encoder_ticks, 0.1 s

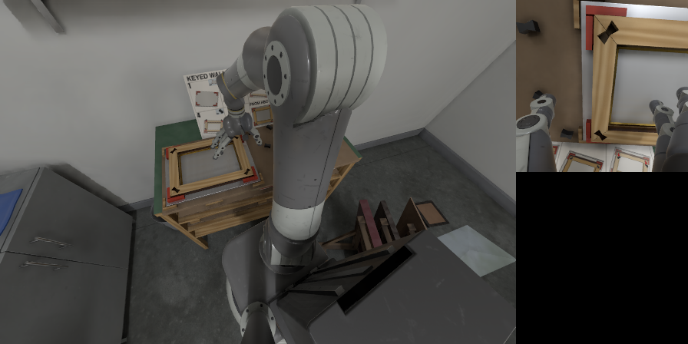R joints 30 8 23 117 -22 64 -101, 503 -66 97, 0 -1 -100, 20 98 0, 152, tips 0 -88 177, 30 116 164, 0 90 178, -30 117 163. Torso joints 624. Base. Head -29 56. Camera 17 122 664, 48 -28 -83, -49 -87 0
2394,2141,2315,3382,1803,2775,901,152,0,-88,177,30,116,164,0,90,178,-30,117,163,624,0,0,2048,1715,2681

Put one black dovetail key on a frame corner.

2395,2141,2314,3381,1802,2776,897,152,0,-91,176,30,124,157,0,89,178,-30,124,157,624,0,0,2048,1715,2680
